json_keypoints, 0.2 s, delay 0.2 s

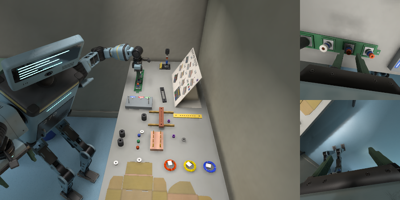R 340 -364 278, 0 0 -100, 0 -100 0, 110. L 270 662 73, 0 0 -100, 37 -93 0, 36. Base. Camera 968 -504 983, -35 68 -65, 89 45 0
{"right": {"points": [340.2, -363.9, 398.1, 340.3, -298.9, 278.1, 340.4, -428.9, 278.2]}, "left": {"points": [270.0, 661.7, 193.1, 280.6, 635.9, 73.0, 259.7, 688.2, 73.1]}, "base": [0.0, 0.0, 0.000]}

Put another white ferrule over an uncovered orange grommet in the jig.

{"right": {"points": [340.5, -364.0, 397.6, 340.5, -299.1, 277.5, 340.6, -429.1, 277.6]}, "left": {"points": [305.8, 602.6, 211.7, 318.5, 577.9, 91.6, 293.4, 628.6, 91.8]}, "base": [0.2, 0.0, 0.000]}
